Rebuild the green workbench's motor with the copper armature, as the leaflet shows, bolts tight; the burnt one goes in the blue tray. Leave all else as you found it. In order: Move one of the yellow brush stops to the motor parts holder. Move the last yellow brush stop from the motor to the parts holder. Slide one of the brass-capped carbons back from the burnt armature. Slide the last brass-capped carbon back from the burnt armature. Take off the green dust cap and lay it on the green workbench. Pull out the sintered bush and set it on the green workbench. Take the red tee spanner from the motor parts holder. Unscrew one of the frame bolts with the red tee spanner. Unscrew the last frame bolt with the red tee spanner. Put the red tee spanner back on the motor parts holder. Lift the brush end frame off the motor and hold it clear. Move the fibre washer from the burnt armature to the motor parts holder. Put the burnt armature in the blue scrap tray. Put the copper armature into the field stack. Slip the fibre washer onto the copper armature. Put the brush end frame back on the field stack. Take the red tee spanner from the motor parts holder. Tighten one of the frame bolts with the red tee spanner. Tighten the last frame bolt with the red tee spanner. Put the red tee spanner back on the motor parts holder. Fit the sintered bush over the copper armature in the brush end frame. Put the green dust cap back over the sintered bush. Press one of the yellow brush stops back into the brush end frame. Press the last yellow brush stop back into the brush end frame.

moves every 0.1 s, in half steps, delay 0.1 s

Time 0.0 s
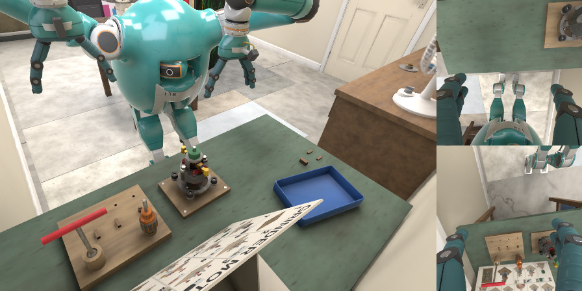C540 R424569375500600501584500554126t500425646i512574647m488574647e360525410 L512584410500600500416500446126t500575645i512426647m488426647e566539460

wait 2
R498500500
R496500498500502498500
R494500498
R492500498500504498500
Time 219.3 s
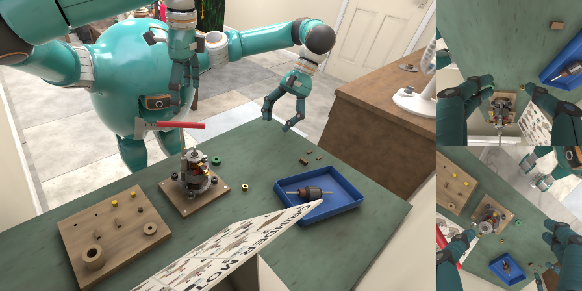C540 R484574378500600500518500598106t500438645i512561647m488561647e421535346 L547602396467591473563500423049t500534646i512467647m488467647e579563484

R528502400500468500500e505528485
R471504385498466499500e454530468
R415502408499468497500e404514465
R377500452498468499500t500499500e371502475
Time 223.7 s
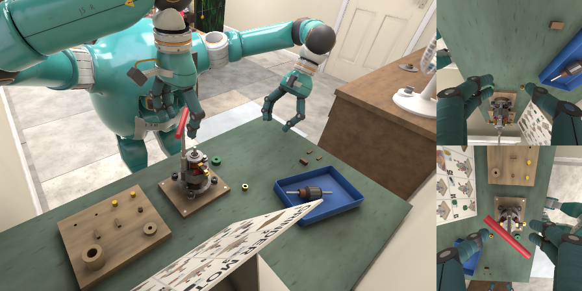C540 R483576351501600500436500577062t500460645i512539646m488539647e413542340 L548602396467591473563500423049t500534646i512467647m488467647e579563484

R498500506502600501500e490480509
R501500504502600501500
R501498504500602500500e492480512
R501500504500602500500
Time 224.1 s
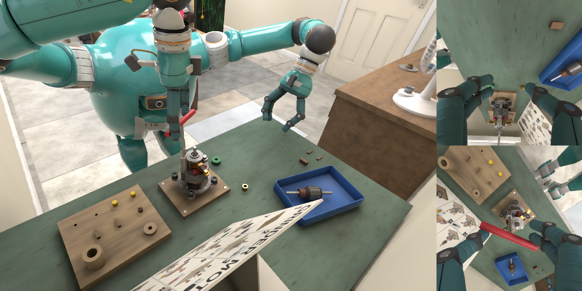C540 R483576352500600500507500600062t500460646i512539646m488539647e411538342 L548602396467591473563500423049t500534646i512467647m488467647e579563484

R501500504502600501500e494482511
R503500505503600499500
R503500505503602499500e496478513
R503500503502602501500
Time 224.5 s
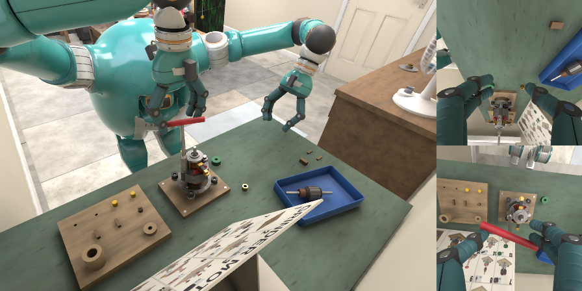C540 R483576353501600500574499567062t500460646i512539646m488539647e410534344 L548602396467591473563500423049t500534646i512467647m488467647e579563484

R506498502502600501500
R506500500500600500500e505496504
R504500499502598501500
R504500499502588501500e505504497
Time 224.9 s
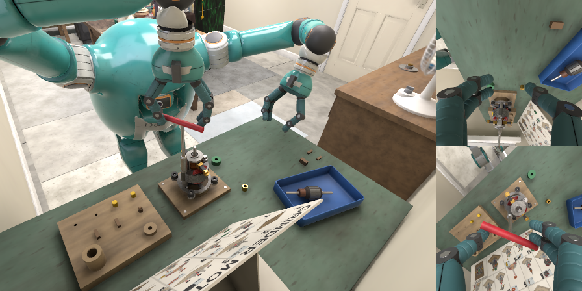C540 R484576353500600500600500497062t500460646i512539646m488539647e411531346 L548602396467591473563500423049t500534646i512467647m488467647e579563484

R504500499500576500500
R504500499500570500500
R503500499500568500500
R503500499502568501500e501504498
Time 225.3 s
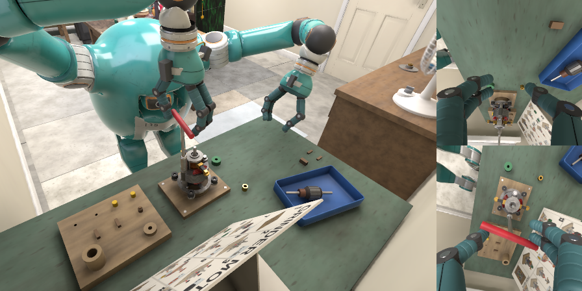C540 R485576353500600500582500443062t500460646i512539646m488539647e411530347 L548602396467591473563500423049t500534646i512467647m488467647e579563484

R501500496503568499500
R501500496500568500500
R501500496500568500500e503502499
R501500496500568500500
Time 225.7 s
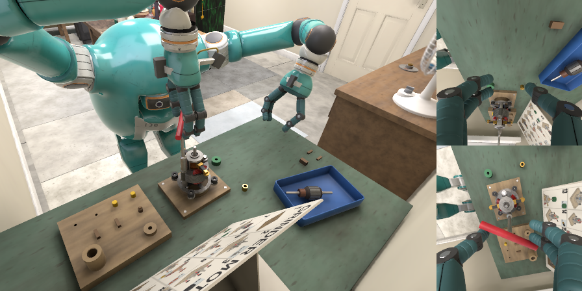C540 R486576352500600500543500410062t500460646i512539646m488539647e412530347 L548602396467591473563500423049t500534646i512467647m488467647e579563484

R499500496502570501500
R501500498502570501500e501506496
R501500498500568500500
R499500496500568500500
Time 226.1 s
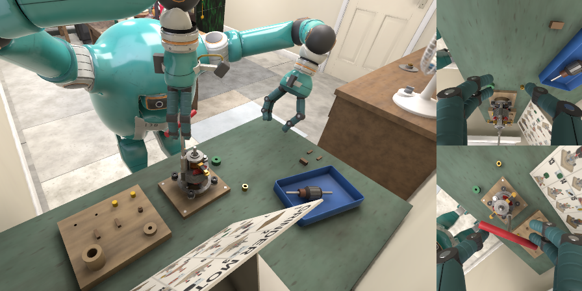C540 R486576352500600501491501400062t500459646i512539646m488539647e412531347 L548602396467591473563500423049t500534646i512467647m488467647e579563484

R499498496500568500500t500501500
R497500495502570501500e499504497
R497500497502570501500
R497500497500570500500
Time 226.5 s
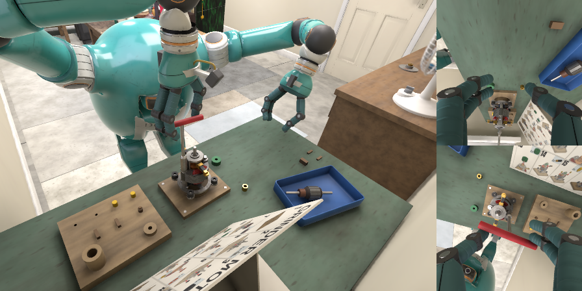C540 R486576351500600501443501418063t500459646i512539646m488539647e412531347 L548602396467591473563500423049t500534646i512467647m488467647e579563484

R498500499500566500500
R498500499500556500500
R499500497500542500500t500502500m500499500
R499500497500524500500
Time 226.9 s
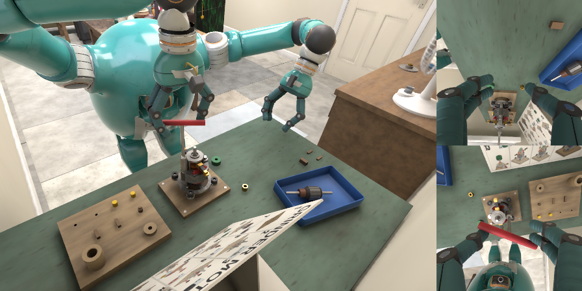C540 R485576351500600500413500451063t500459646i512539646m488540647e411529348 L548602396467591473563500423049t500534646i512467647m488467647e579563484

hold
hold
R500500500500486500500t500500499i500502500m500501500
R500500500500470500500
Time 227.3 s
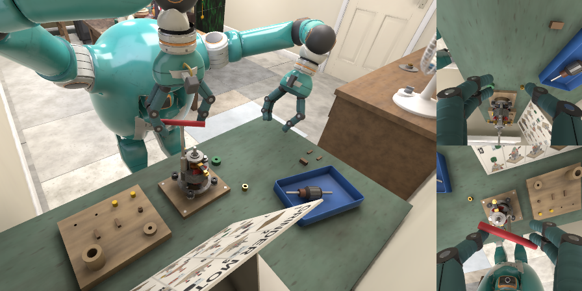C540 R485576350500600500410500456063t500459646i512539646m488539647e411529348 L548602396467591473563500423049t500534646i512467647m488467647e579563484

R500500500500466500500e499502497
R500500500500470500500t500499500m500501500
R500500500500482500500
R500500500t500499501
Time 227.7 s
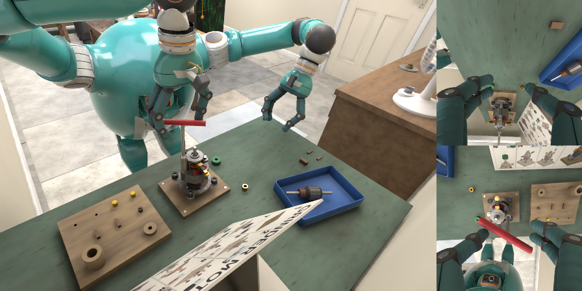C540 R485576350500600500423500436064t500459645i512540646m488540647e411530347 L548602396467591473563500423049t500534646i512467647m488467647e579563484

hold
hold
hold
R500482500500498500500t500503500i500498500m500498500
R500468500500492500500t500508499i500494500m500494500
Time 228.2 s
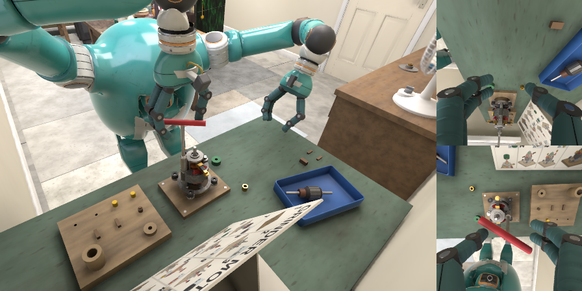C540 R485575350500600500423500436065t500458646i512541646m488540647e411530347 L548602396467591473563500423049t500534646i512467647m488467647e579563484

R499474502500476500500t500503500i500497500m500497500
R499490502500458500500t500499500i500500501m500501500
R498498499498434499500i500502500m500502500
R497500501498414499500e501512492
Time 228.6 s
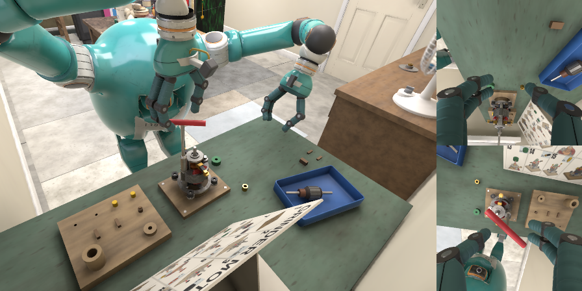C540 R485571351500600500441501419059t500461646i512538647m488538647e412530347 L548602396467591473563500423049t500534646i512467647m488467647e579563484

R497500501498404499500
R499500502498400499500
R497500501500398500500e506516489
R497500503499398502500
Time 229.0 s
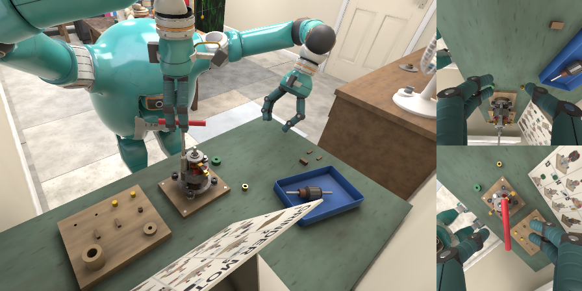C540 R485571351501600500511500401061t500460646i512539646m488539647e412533345 L548602396467591473563500423049t500534646i512467647m488467647e579563484

R497500503498398499500
R499502504498396499500e505516491
R497500501498398499500
R499500502500398500500
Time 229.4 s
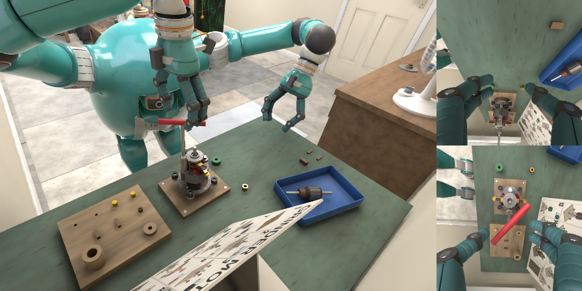C540 R484571352501600500578500437061t500460646i512539646m488539647e413537343 L548602396467591473563500423049t500534646i512467647m488467647e579563484

R499500502499398502500e506512494
R499502502497398501500e499496502
R499500504498396499500
R497500503498398499500e498502499
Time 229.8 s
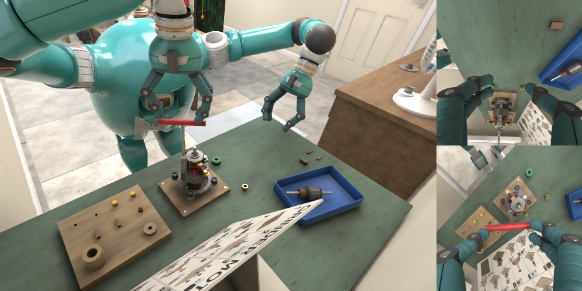C540 R484571352500600500600500510061t500460646i512539646m488539647e414539342 L548602396467591473563500423049t500534646i512467647m488467647e579563484

R497500501498402499500e496498501
R497500501500408500500
R499502502500426500500e501504498
R499508502500450500500e494490504
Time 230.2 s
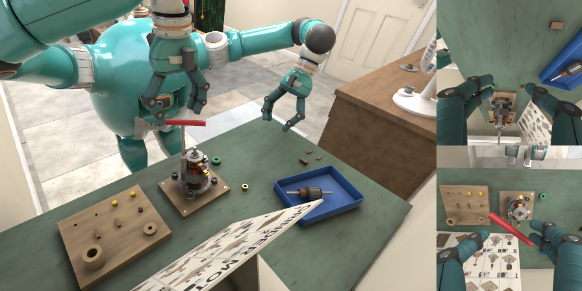C540 R483571352501600501569499573061t500460646i512539646m488539647e414540341 L548602396467591473563500423049t500534646i512467647m488467647e579563484

R499520502500474500500e491496501
R500530500500490500500
R501522498
hold
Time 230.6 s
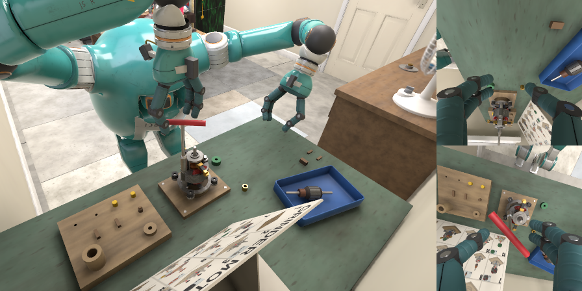C540 R483575353500600501555499584061t500460646i512539646m488539647e413540341 L548602396467591473563500423049t500534646i512467647m488467647e579563484

hold
R501500503500542500500
R503500503500584500500
R503500503500586500500e497480509
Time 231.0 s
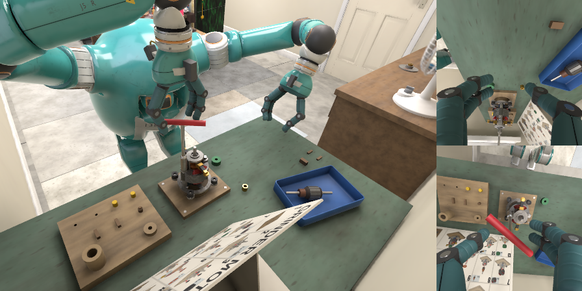C540 R483576353500600500572499570061t500460646i512539646m488539647e413540341 L548602396467591473563500423049t500534646i512467647m488467647e579563484

R503500503502574501500
R504500501502570501500
R504500499500570500500
R504500499500570500500e497484509
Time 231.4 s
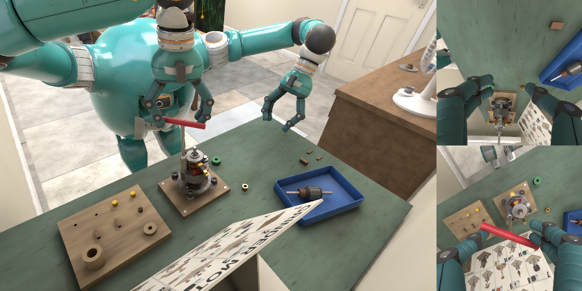C540 R484576353500600500598500520062t500459646i512539646m488539647e412537343 L548602396467591473563500423049t500534646i512467647m488467647e579563484

R504500499501570498500
R503500499501570498500t500501500
R503500497502570501500e499486510
R503500497502570501500
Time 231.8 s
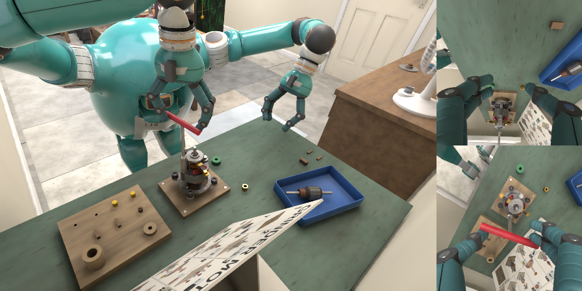C540 R485576354500600500595500469063t500459646i512539646m488540647e412534344 L548602396467591473563500423049t500534646i512467647m488467647e579563484

R503500497500568500500t500502500
R501500496500554500500
R501500496500536500500t500503500m500498500
R501500496500528500500
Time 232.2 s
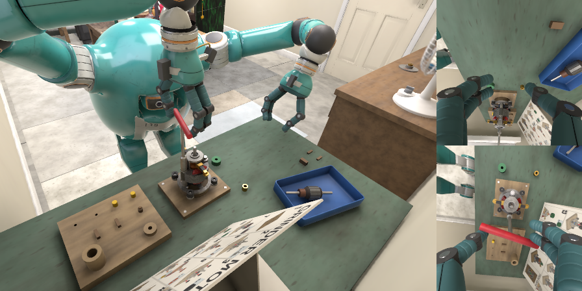C540 R486576353500600500574500433064t500458646i512539646m488540647e412532346 L548602396467591473563500423049t500534646i512467647m488467647e579563484

R501500496500528500500
R499500496500528500500t500504499e496490507
R499500497500528500500t500503499i500499500
R499500497500528500500t500506499i500496500m500496499
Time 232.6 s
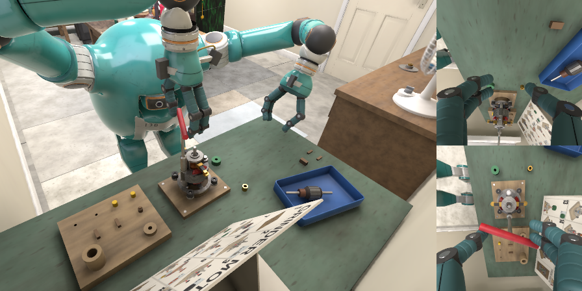C540 R486576353500600501562500421064t500458645i512539646m488540647e412531347 L548602396467591473563500423049t500534646i512467647m488467647e579563484

R499500496500528500500t500509499i500493499m500493499e499506496
R499498496500528500500t500511499m500492499
R499498496500528500500t500509500i500497500
R499500496500528500500t500507500i500501501m500495500
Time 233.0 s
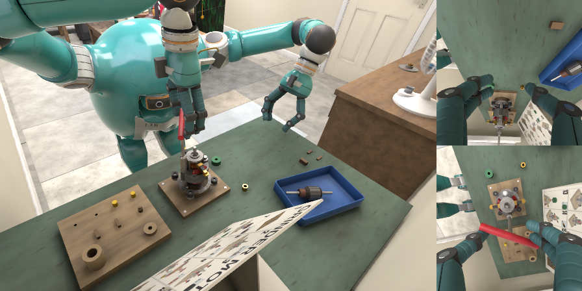C540 R486576353500600500547500412060t500459645i512533646m488540647e412531347 L548602396467591473563500423049t500534646i512467647m488467647e579563484

R499500496500528500500t500505500i500503501m500496500
R499500496500530500500t500505500
R499500496500530500500t500504500i500503500m500497500
R499500496500530500500
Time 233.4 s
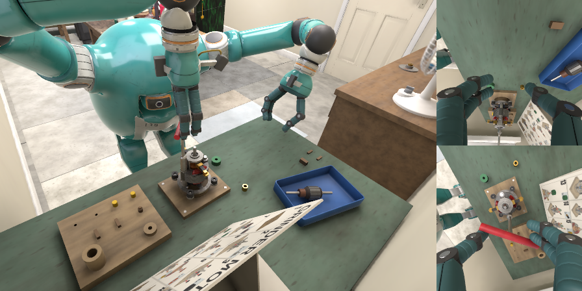C540 R486576353500600500532500405062t500459646i512535647m488540647e412530347 L548602396467591473563500423049t500534646i512467647m488467647e579563484

R499500496500530500500t500503500
R499500496500530500500t500504500
R499500496500530500500t500506499i500499500m500495500e501506496
R500500500500496500500t500508499i500498500e500500500
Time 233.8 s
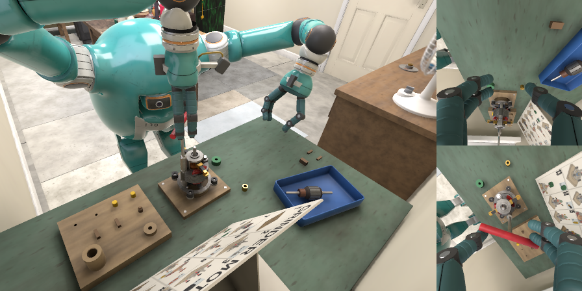C540 R486576352501600500515500401063t500458646i512537646m488540647e412530347 L548602396467591473563500423049t500534646i512467647m488467647e579563484

hold
hold
hold
hold
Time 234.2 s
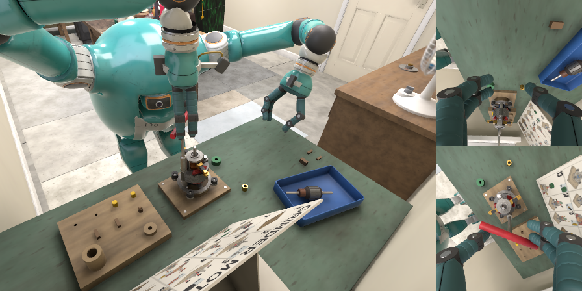C540 R486576352501600500520500402059t500461645i512535647m488539647e412530347 L548602396467591473563500423049t500534646i512467647m488467647e579563484

R498500499500460500500t500504500
R497498501497420501500t500497501i500507501m500503500
R497500503497406501500t500482501i500518501m500516500e503514491
R497500503499404502500t500475500i500524500m500524500
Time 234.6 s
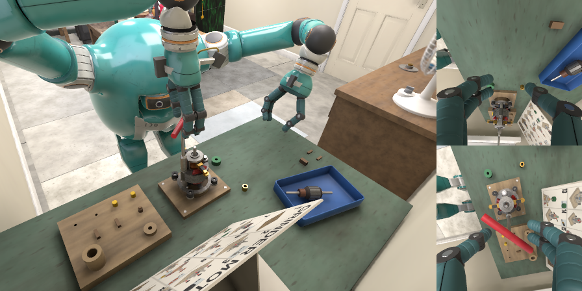C540 R486576352500600500556500417059t500462646i512538647m488538647e412532346 L548602396467591473563500423049t500534646i512467647m488467647e579563484

R495500503499404502500t500479499i500520499
R495500503500404500500e499516489
R495502503500404500500
R496500501500404500500t500499500
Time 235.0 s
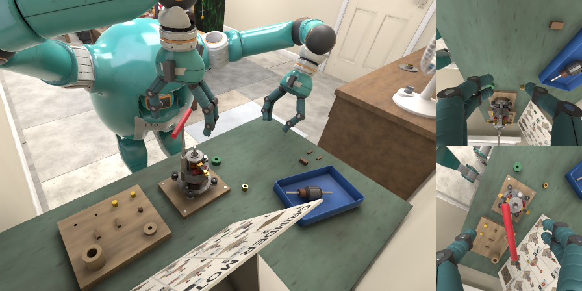C540 R485575353500600500597500476104t500438646i512560647m488560647e413535344 L548602396467591473563500423049t500534646i512467647m488467647e579563484

R496500499498404499500e499516491
R496500499498404499500
R494500498499404502500
R497500497499402502500e505518491
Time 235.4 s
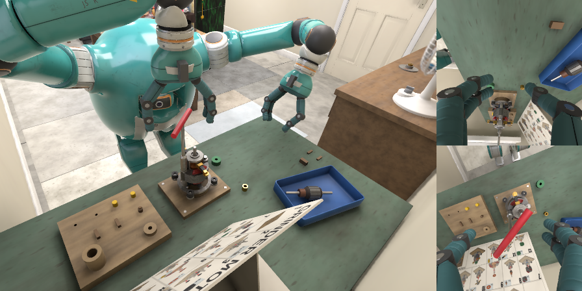C540 R484575353500600500588500547105t500438646i512561647m488560647e413539342 L548602396467591473563500423049t500534646i512467647m488467647e579563484

R508500490500402500500e507506498
R515498486500408500500e511496504
R512498489498442499500
R504498495498480499500
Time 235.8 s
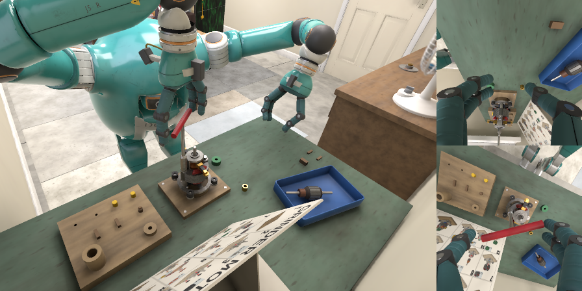C540 R485575351500600500538500592105t500438646i512561647m488560647e415541341 L548602396467591473563500423049t500534646i512467647m488467647e579563484

hold
R499500502500500500500
hold
hold
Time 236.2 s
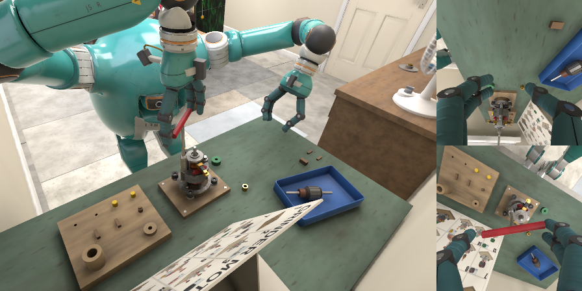C540 R486575351500600500535500594105t500438646i512561647m488560647e415541341 L548602396467591473563500423049t500534646i512467647m488467647e579563484

hold
R502500501499500502500
R505500504497498503500
hold
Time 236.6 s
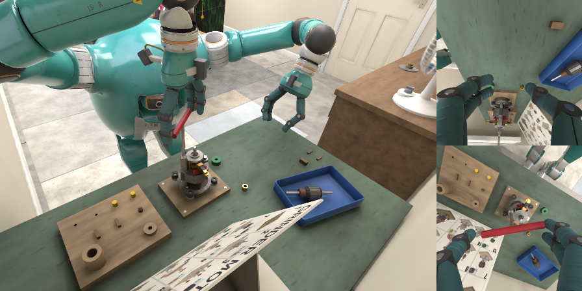C540 R486575351499600499535501594105t500438646i512561647m488560647e416541341 L548602396467591473563500423049t500534646i512467647m488467647e579563484

hold
hold
Rt500505500i500496500m500497500
Rt500513500i500488500m500489500
Ri500488500
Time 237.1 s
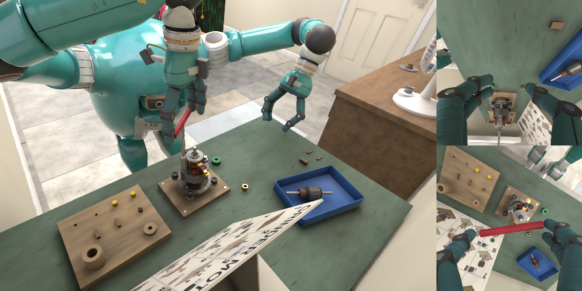C540 R486575351499600498534502594104t500439646i512561647m488560647e417541341 L548602396467591473563500423049t500534646i512467647m488467647e579563484

Ri500488500m500489500
Rt500494500i500501500m500490500
Rt500505501i500491501m500495500
Rt500518501i500483501m500489500
